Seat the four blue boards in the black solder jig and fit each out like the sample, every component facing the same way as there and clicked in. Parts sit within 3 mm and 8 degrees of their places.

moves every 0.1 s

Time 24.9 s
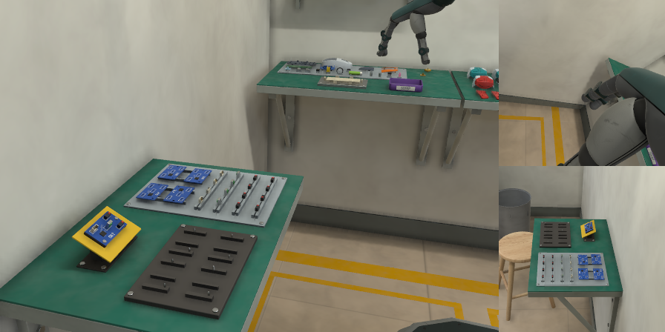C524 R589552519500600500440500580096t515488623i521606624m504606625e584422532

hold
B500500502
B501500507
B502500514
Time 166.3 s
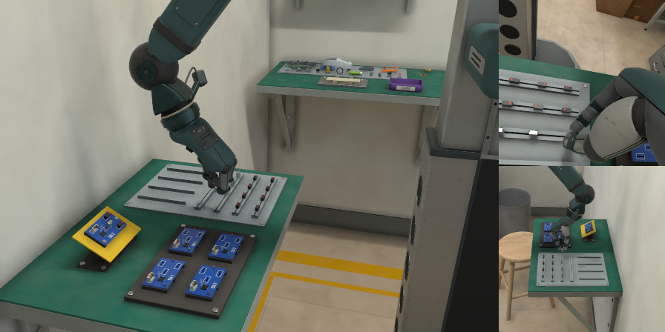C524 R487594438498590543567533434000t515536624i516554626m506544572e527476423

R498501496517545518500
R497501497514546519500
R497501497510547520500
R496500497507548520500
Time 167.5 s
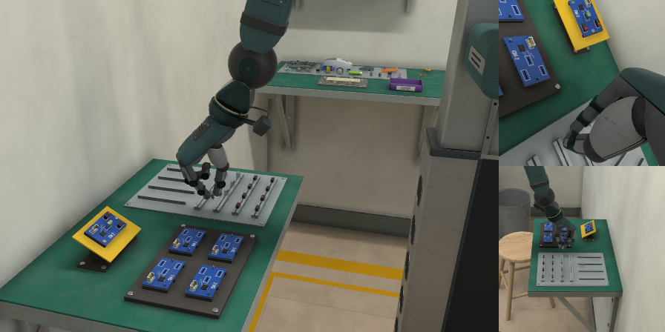C524 R484595434514598513401514498000t515536624i516554626m506544572e536456426

R501499500483533520500
R500500500487522515500
R500501500493512508500
hold
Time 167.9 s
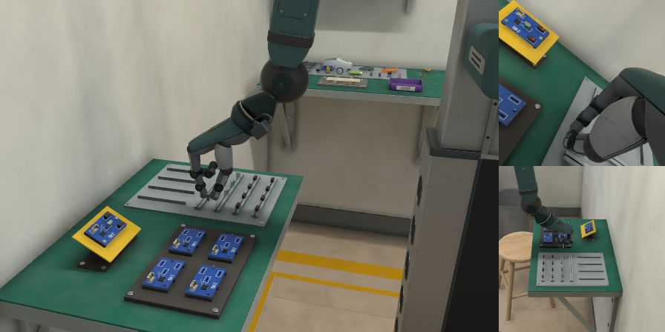C524 R484595433493599492405496532000t515536624i516554626m506544572e535458427

hold
R500500500500500500500
hold
B501500500
B508500500
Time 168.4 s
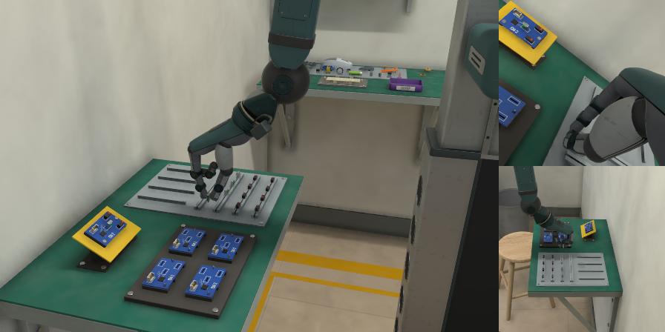C524 R484595433492599492406496533000t515536624i516554626m506544572e535458427

B522500500
B537500500
B550500500
B558500500
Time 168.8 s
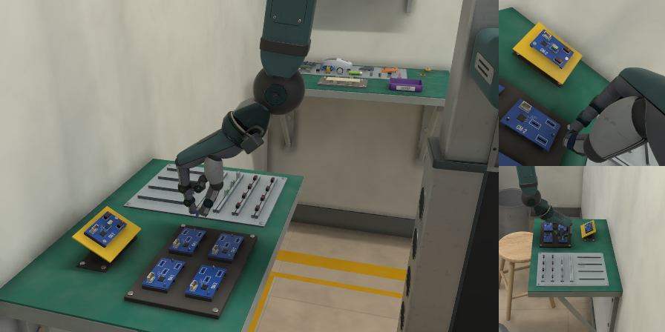C524 R480595416493599492406496532000t515536624i516554626m506544572e532458414

B560500500
B557500500
B550500500
B539500500
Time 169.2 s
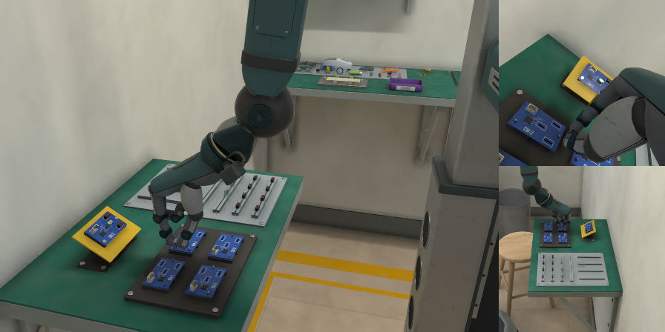C524 R474595394493599492406496532000t515536624i516554626m506544572e526458391

B525500500
hold
hold
hold
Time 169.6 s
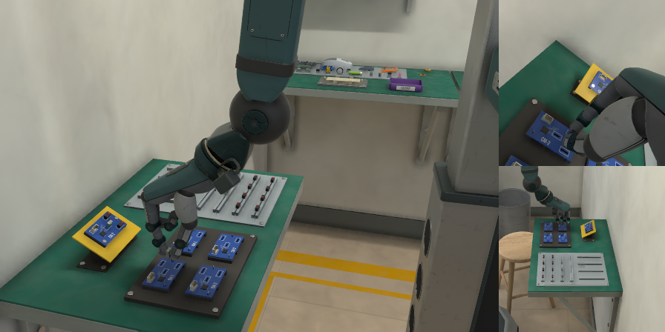C524 R473595390493599492406496532000t515536624i516554626m506544572e524458385

hold
hold
hold
hold
